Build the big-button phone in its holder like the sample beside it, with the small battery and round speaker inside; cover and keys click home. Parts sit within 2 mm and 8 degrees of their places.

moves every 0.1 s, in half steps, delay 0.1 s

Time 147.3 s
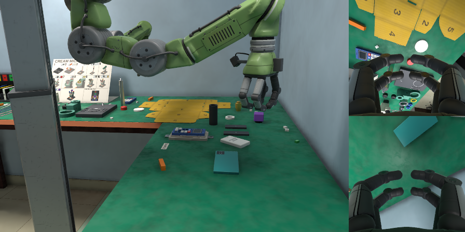C516 R558550434500600500569500572014t518485630i518515630m482514630r482486630e488515449 L452556656490599497519499402011t518513631i518487631m482487631r482512630e433506586

L378486547500456504500
L374490541501456503500
L374494537501458503500
L373500532501460503500
L380514526501464503500
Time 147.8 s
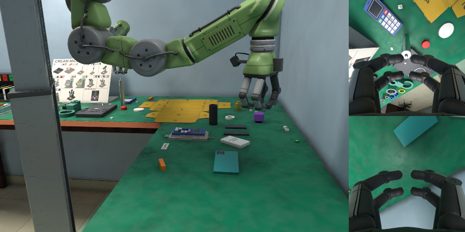C516 R558550434500600500569500572014t518485630i518515630m482514630r482486630e488515449 L420553668490599492556499417011t518513631i518487631m482487631r482512630e422501596

L391538519499468502500
L423564512499478502500
L464582504501490503500
L494582500
L503564497
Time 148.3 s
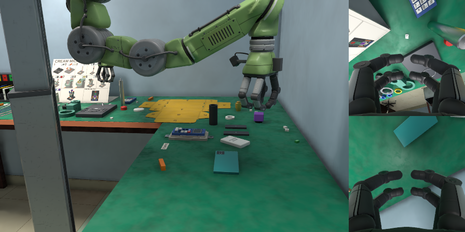C516 R558550435500600500569500572014t518485630i518515630m482514630r482486630e488515449 L399568672491599489572499430010t518513631i518487631m482487631r482512630e413504602

L503540497
hold
L499502497
hold
hold
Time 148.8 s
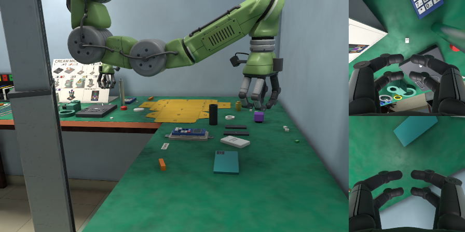C516 R558550435500600500569500572014t518485630i518515630m482514630r482486630e488515449 L400575672490599490571500430010t518513631i518487631m482487631r482512630e413509601

hold
hold
L501498496
L501498496
L501498496
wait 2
L496524499500504500500t500501500i500499500m500499500r500502500
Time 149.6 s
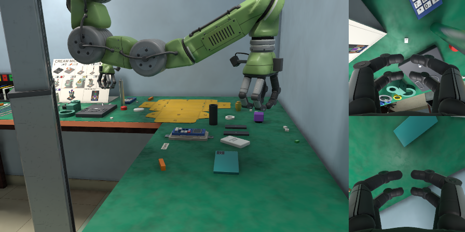C516 R558550435500600500569500572014t518485630i518515630m482514630r482486630e488515449 L400575671490599490571500430010t518513631i518487631m482487631r482512630e413509601

L496550499500508500500
L496570499
L497572501
L498568499
L499558497
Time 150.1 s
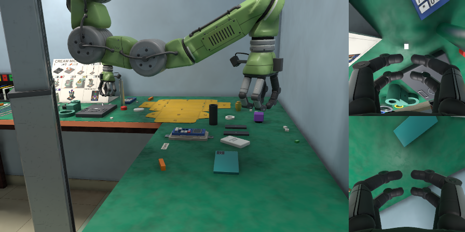C516 R558550435500600500569500572014t518485630i518515630m482514630r482486630e488515449 L400588671490599489569499427012t518514631i518486631m482486631r482514631e413514602

L499542497
L499526497
L499512497
hold
hold
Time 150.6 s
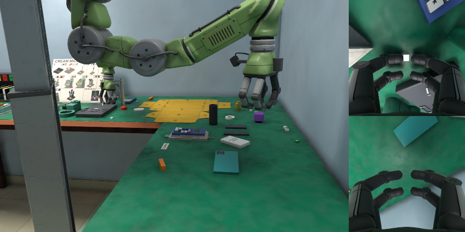C516 R558550435500600500569500572014t518485630i518515630m482514630r482486630e488515449 L400599671490599490569500427012t518514631i518486631m482486631r482514631e413517604

hold
Lt500495500i500505500m500505500r500495500
hold
Lt500495500i500505500m500505500r500495500
Lt500501500i500501500m500505500r500495500
Lm500505500r500495500
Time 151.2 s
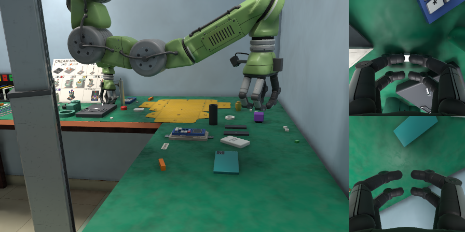C516 R558550435500600500569500572014t518485630i518515630m482514630r482486630e488515449 L400598671490599490569500427006t518510631i518489631m482490631r482510631e413517603

Lt500500499i500502498m500501499r500500499
Lt500497499i500505498m500503498r500498498
Lt500496498i500506497m500504496r500496497
L499494497m500504497
L499488497501500498500t500496498
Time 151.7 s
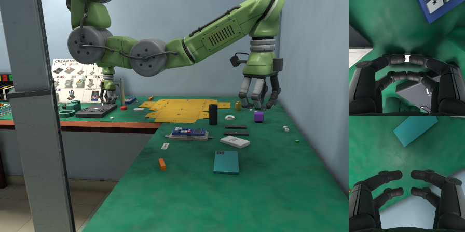C516 R558550435500600500569500572014t518485630i518515630m482514630r482486630e488515449 L400599671490599490569500427005t518511631i518490631m482494630r482507630e413517603

L498468499
L498442499
L498412499
L499390497
L499386497
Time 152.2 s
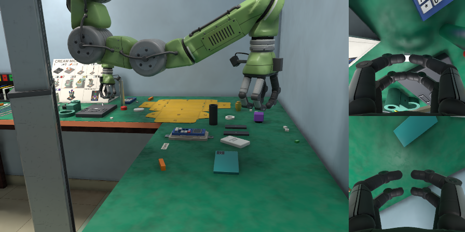C516 R558550435500600500569500572014t518485630i518515630m482514630r482486630e488515449 L400587672490599491569500427005t518511631i518490631m482494629r482507629e413513601

L499400497
L505408498498504499500e504464501
L518400498498510499500
L546406496499526502500
L587438489499550502500
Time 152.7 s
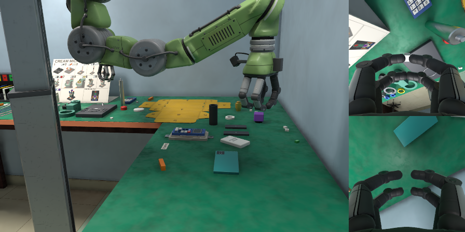C516 R558550435500600500569500572014t518485630i518515630m482514630r482486630e488515449 L401560671490599491566500425005t518511631i518490631m482494629r482507629e413503600

L618470481498570499500
L630486477498578499500
L629494475498580499500e550520474
L626500472498582499500
L621504468498584499500
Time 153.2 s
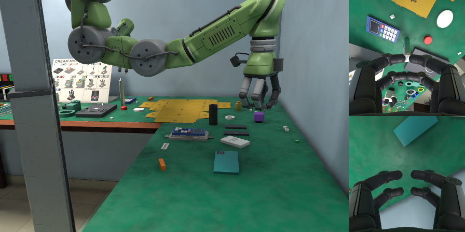C516 R559550434500600500569500572014t518485630i518515630m482514630r482486630e488515449 L430551667486599499512501401005t518511631i518490631m482494629r482507629e425503594

L618506462501586498500
L615510459501586498500
L610510455498588499500
L603510451498588499500
L598512447499588497500
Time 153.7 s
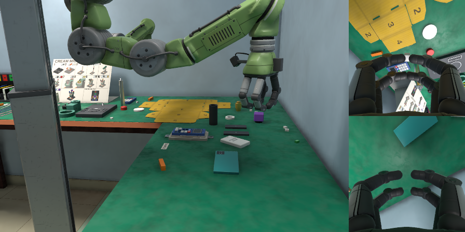C516 R558550434500600500569500572014t518485630i518515630m482514630r482486630e488515449 L462553658489599509438500422005t518510631i518490631m482494629r482507629e435509585

L592514442501586498500
L584516439501586498500
L579516435498588499500
L575516434498588499500
L569518427500588500500
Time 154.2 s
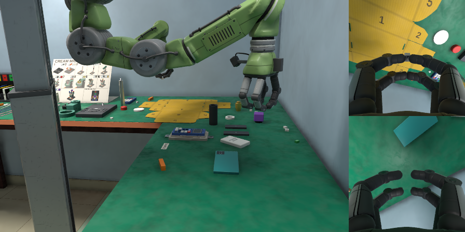C516 R558550434500600500569500572014t518485630i518515630m482514630r482486630e488515449 L486557643499599514400500490005t518510631i518490631m482494629r482507629e440516577

L564518425500586500500
L557518421498586499500
L552520417498588499500
L547520413498588499500
L542522409498588499500
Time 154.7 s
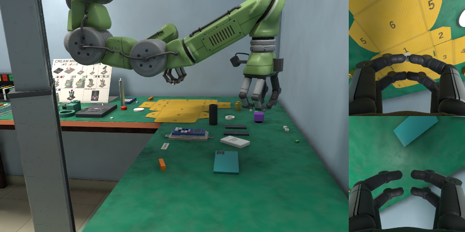C516 R558550434500600500569500572014t518485630i518515630m482514630r482486630e488515449 L504562623509599511424499565005t518510631i518490631m482494629r482507629e441522569

L536522407499588497500
L530524402500588500500
L525522398500588500500
L518524394498588499500
L515524390498588499500
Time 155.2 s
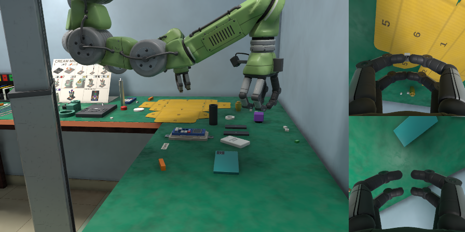C516 R558550434500600500569500572014t518485630i518515630m482514630r482486630e488515449 L514568597514599502494499600005t518510631i518490631m482494629r482507629e439527561

L510526386498588499500
L503528382498586499500
L498528378498586499500
L494528378500584500500
L488528376500584500500
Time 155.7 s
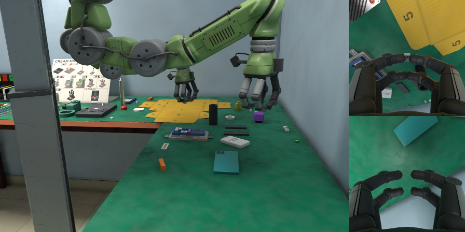C516 R558550434500600500569500572014t518485630i518515630m482514630r482486630e488515449 L516576566511599491567499574005t518510631i518490631m482494629r482507629e436531554

L483530377497580501500
L479530377497578501500
L477530387498570499500
L478528403498560499500
L481528423498546499500
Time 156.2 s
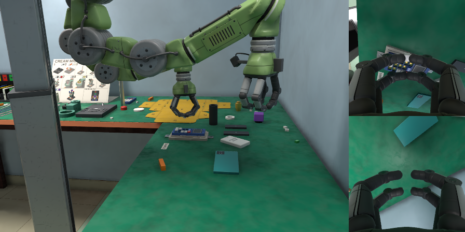C516 R559550434500600500569500572014t518485630i518515630m482514630r482486630e488515449 L512584534502599487599500511005t518511631i518490631m482494629r482507629e435535548

L486526446498532499500
L492518469498518499500
L496508488
Le507520498
Le507520498
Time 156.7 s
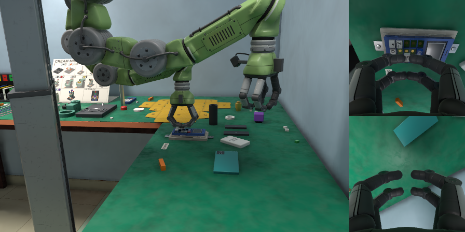C516 R559550434500600500569500572014t518485630i518515630m482514630r482486630e488515449 L509589520498599487599500484005t518511631i518490631m482494629r482507629e435536545

L497498501500500500500
Le507512498
hold
hold
hold
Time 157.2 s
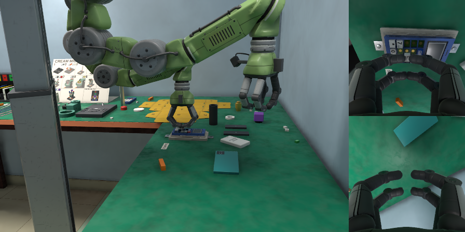C516 R559550434500600500569500572014t518485630i518515630m482514630r482486630e488515449 L509589520498599487599500484005t518511631i518490631m482494629r482507629e435538545

hold
hold
L496500505
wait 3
L497502501498500499500
L497506503496502499500
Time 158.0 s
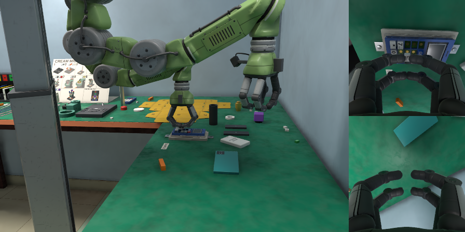C516 R559550434500600500569500572014t518485630i518515630m482514630r482486630e488515449 L509589521498599487599500484005t518511631i518490631m482494629r482507629e435538545

L497508503
L497508503498500499500
L497508501
L497510501
hold
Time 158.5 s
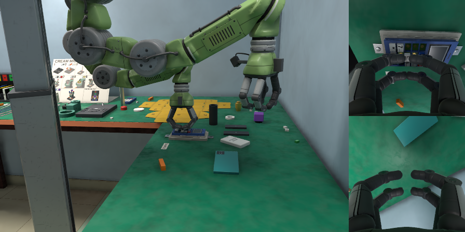C516 R559550434500600500569500572014t518485630i518515630m482514630r482486630e488515449 L508592521499599485599499484005t518511631i518490631m482494629r482507629e434539546

Lt500496497i500505498
L497502501
hold
Lt500497498i500504499m500503499r500497499
Lt500499500i500501500m500501500r500499500
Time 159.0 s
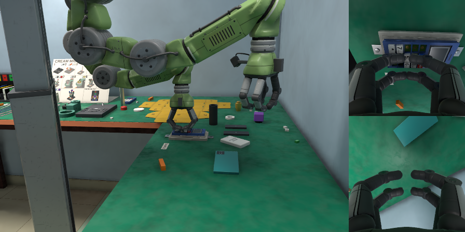C516 R559550434500600500569500572014t518485630i518515630m482514630r482486630e488515449 L508593521499599485599499484005t518510630i518489631m482494629r482507629e434539546

Lt500501500i500499500m500499500r500501500
Lt500502500r500501500
Lt500503500i500497500m500498500r500502500
Li500497500m500496500r500504500
Lt500501500
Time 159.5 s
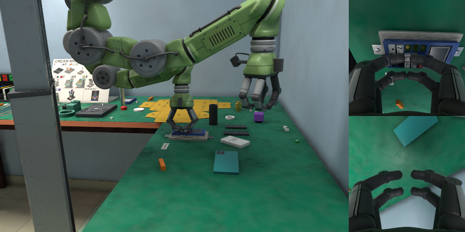C516 R558550434500600500569500572014t518485630i518515630m482514630r482486630e488515449 L508592521499599485599499484008t518512630i518489631m482493630r482508630e434539546

Li500498500
Li500498500
L497492501
L499482504500498500500
L506472525500482500500i500501500m500499500r500501500
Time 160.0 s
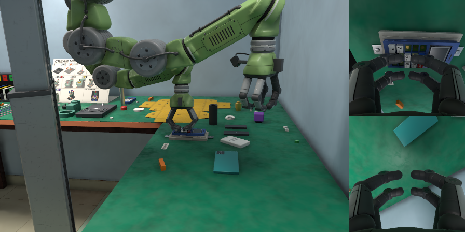C516 R559550434500600500569500572014t518485630i518515630m482514630r482486630e488515449 L508592521499599485599499484012t518513630i518486631m482489630r482511630e434539546

L514468554500464500500m500498500
L521470587502442501500
L526474610502424501500
L524480620502414501500
L518486619502412501500
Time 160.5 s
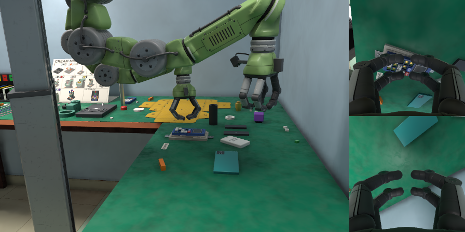C516 R558550434500600500569500572014t518485630i518515630m482514630r482486630e488515449 L513585538504599486597499523011t518513630i518487631m482487630r482512630e435537549

L511490615502412501500r500501501
L505490613504412501500m500500501
L499490608504412501500
L493492606502412501500
L486494601502412501500
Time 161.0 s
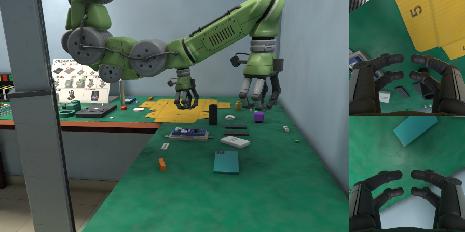C516 R558550434500600500569500572014t518485630i518515630m482514630r482486630e488515449 L516582568512599493551500586011t518513630i518487631m482487631r482513631e436535554

L481494599502412501500
L474494595502412501500
L468494593502412501500
L459496587501412503500
L454496585499412502500
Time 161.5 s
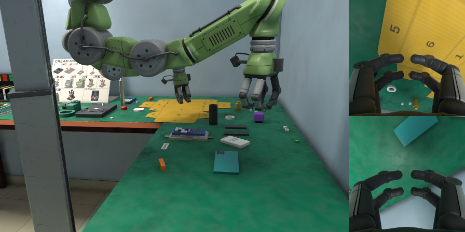C516 R558550434500600500569500572014t518485630i518515630m482514630r482486630e488515449 L511581594512599503473500596011t518513630i518487631m482487631r482513631e436532558

L449498581499412502500
L443498579499412502500
L436498577502414501500
L428498574502414501500
L421496569500412500500
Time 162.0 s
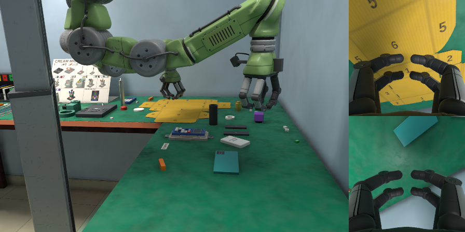C516 R558550434500600500569500572014t518485630i518515630m482514630r482486630e488515449 L497580616505599509412500547011t518513630i518487631m482487631r482513631e434530563

L416496565499412502500
L411498563499412502500
L405500561500412500500
L398500558500412500500
L393498552500414500500
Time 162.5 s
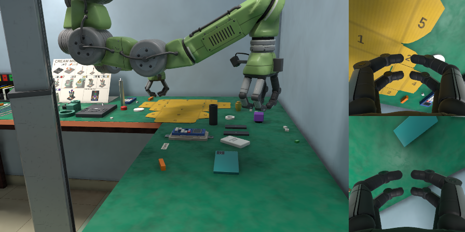C516 R558550434500600500569500572014t518485630i518515630m482514630r482486630e488515449 L474580634497600509405500469011t518513630i518487631m482487631r482513631e430527567

L398498546500424500500
L410500537500436500500
L430500528502450501500
L451500516502464501500
L474498507500482500500
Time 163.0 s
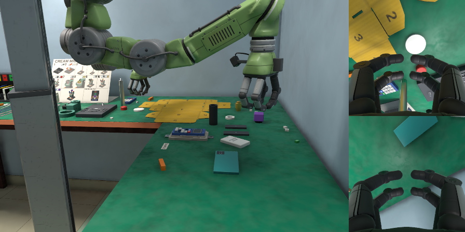C516 R558550434500600500569500572014t518485630i518515630m482514630r482486630e488515449 L450580645493600505443500418011t518513630i518487631m482487631r482513631e426524570

hold
hold
hold
hold
hold
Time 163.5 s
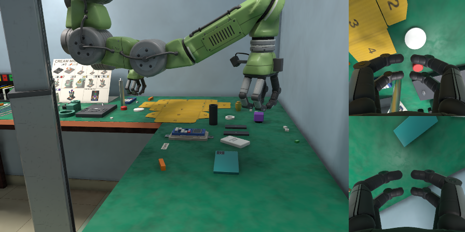C516 R558550434500600500569500572014t518485630i518515630m482514630r482486630e488515449 L447580646493600504450500413011t518513630i518487631m482487631r482513631e425524571

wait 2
B498498500
B490492500
L499498497 B479483501
B468474501
B460467501
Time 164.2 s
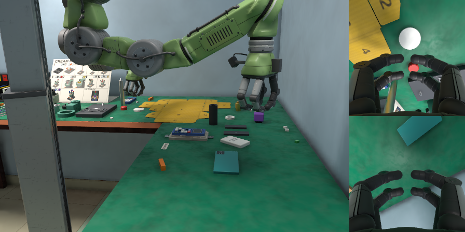C516 R556550430499600499569501572014t518485630i518515630m482514630r482486630e485515445 L444581641492600503450499413011t518513630i518487631m482487631r482513631e423524566

B454462501
B452460501
B453461501
B456464501
B462469501
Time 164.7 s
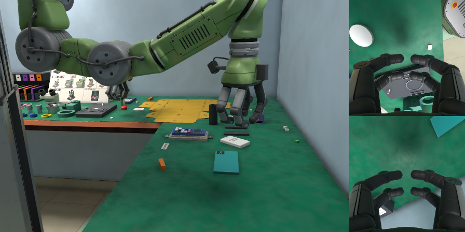C516 R539550401500600500569500573014t518485630i518515630m482514630r482486630e470515419 L426579612493600504450500413011t518513630i518487631m482487631r482513631e407524540

B471476501
B481484500
hold
hold
hold
